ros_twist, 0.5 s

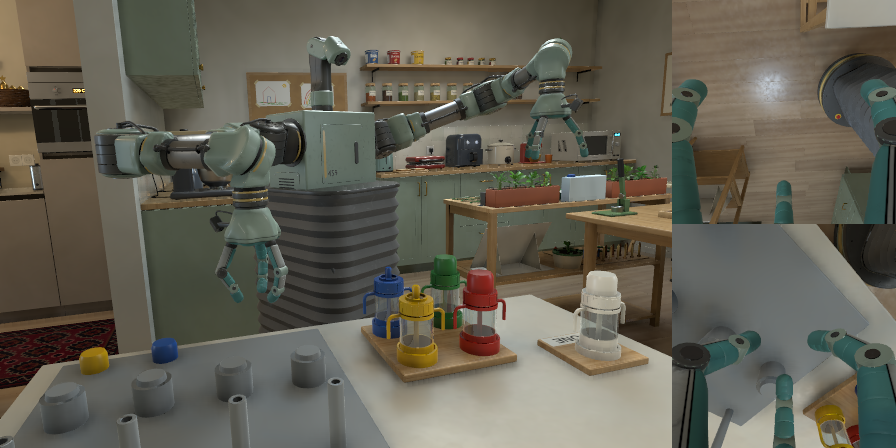R 357 -467 130, 0 0 -100, 28 96 0, 50, tips 0 -33 146, 29 17 146, -28 17 147. L 526 339 337, 0 0 -100, 0 -100 0, 142, tips 0 82 147, 71 -41 147, -71 -41 147. Base. Camera 1006 -870 373, -72 67 -17, 68 73 -4

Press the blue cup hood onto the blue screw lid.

right_twist: {linear: {x: -0.158, y: -0.157, z: -0.066}, angular: {x: 0.01, y: 0.00, z: -0.27}}
right_gripper: {position: 0.050}
right_thumb: {thumb_x: 0.000, thumb_y: 0.000, thumb_z: 0.000}
right_index: {index_x: 0.000, index_y: 0.000, index_z: 0.000}
right_middle: {middle_x: 0.000, middle_y: 0.000, middle_z: 0.000}
left_twist: {linear: {x: 0.000, y: 0.000, z: 0.000}, angular: {x: 0.00, y: 0.00, z: 0.00}}
left_gripper: {position: 0.142}
left_thumb: {thumb_x: 0.000, thumb_y: 0.000, thumb_z: 0.000}
left_index: {index_x: 0.000, index_y: 0.000, index_z: 0.000}
left_middle: {middle_x: 0.000, middle_y: 0.000, middle_z: 0.000}
cmd_vel: {linear: {x: 0.000, y: 0.000}, angular: {z: 0.000}}
